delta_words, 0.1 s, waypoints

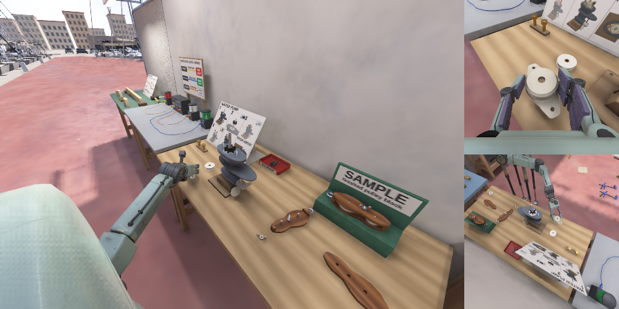R -211 519 689, 4 54 84, 100 0 -5, 59. Base. Head 41 32. Camera 1369, 0 53 85, 100 0 0

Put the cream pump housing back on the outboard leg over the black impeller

R right 9 up 69 near 2 tipaway 0 close 8 B500500500 E496500
